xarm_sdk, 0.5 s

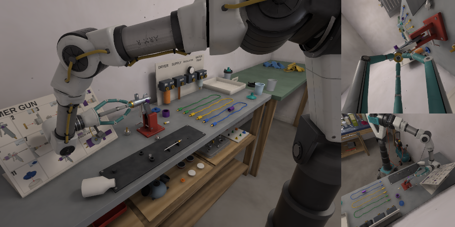R -257 -662 185, -83 56 0, -49 -73 -48, 26, tips 0 -19 200, 17 10 200, -17 10 200. Base. Camera 424 -300 530, -86 -21 -46, -22 97 -2
arm.set_servo_cartesian([-257.5, -662.3, 184.9, -90.3, 61.4, 55.3])
arm.set_gripper_position(126)
arm.move_thumb(0.0, -19.2, 199.9)
arm.move_index(16.7, 9.7, 199.9)
arm.move_middle(-17.1, 9.9, 200.1)
base.move(0.0, 0.0, 0.0)

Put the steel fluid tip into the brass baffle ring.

arm.set_servo_cartesian([-215.0, -661.1, 196.8, -107.0, 59.7, 38.2])
arm.set_gripper_position(154)
arm.move_thumb(0.0, -22.2, 199.9)
arm.move_index(19.7, 11.6, 199.9)
arm.move_middle(-19.1, 10.9, 200.1)
